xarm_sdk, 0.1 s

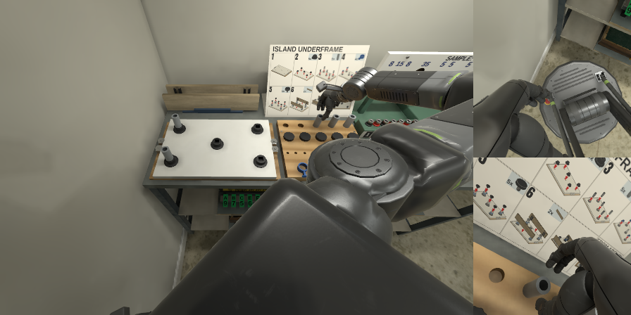R 189 -724 924, 0 0 -100, 63 -78 0, 47, tips 15 16 124, 24 78 126, 6 78 125, -10 40 66, -21 39 59. L 101 145 789, -61 -35 -71, -75 -2 66, 96, tips 15 12 123, 21 -106 124, 4 -106 125, -13 -107 122, -28 -104 102. Base. Head -46 54. Camera 45 -55 1416, 40 -42 -81, -72 -69 1
right.set_servo_cartesian([188.9, -724.5, 924.5, 180.0, 0.1, 39.0])
right.set_gripper_position(412)
right.move_thumb(15.2, 16.0, 124.4)
right.move_index(24.0, 77.5, 125.6)
right.move_middle(6.0, 77.5, 125.3)
right.move_ring(-9.7, 40.1, 65.8)
right.move_little(-21.4, 39.2, 59.2)
left.set_servo_cartesian([100.5, 144.8, 789.3, 137.3, -14.7, -75.1])
left.set_gripper_position(850)
left.move_thumb(15.0, 12.0, 123.1)
left.move_index(21.1, -105.7, 124.2)
left.move_middle(4.0, -106.2, 125.3)
left.move_ring(-12.5, -106.9, 121.5)
left.move_little(-28.1, -104.4, 102.2)
base.move(0.0, 0.0, 0.0)
head.move(-46.0, 54.0)

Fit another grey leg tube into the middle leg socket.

right.set_servo_cartesian([189.4, -724.2, 921.4, 180.0, 0.0, 38.5])
right.set_gripper_position(359)
right.move_thumb(15.2, 21.0, 124.4)
right.move_index(24.0, 71.5, 125.6)
right.move_middle(6.0, 72.5, 125.2)
right.move_ring(-9.8, 39.9, 65.0)
right.move_little(-21.2, 39.3, 59.2)
head.move(-45.9, 53.8)
